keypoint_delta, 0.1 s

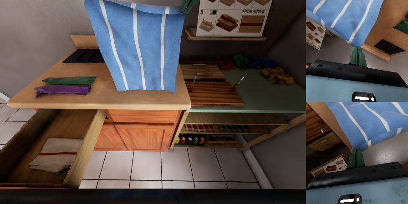R 82 30 343, -21 69 70, -95 -30 1, 2. L -170 4 354, 24 68 69, -96 29 5, 1. Base. Head 0 49. Camera 1258, 0 75 66, 100 0 0

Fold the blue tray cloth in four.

R501509500494499499502502499 L500506502504498500496501500 B500500500 E501500
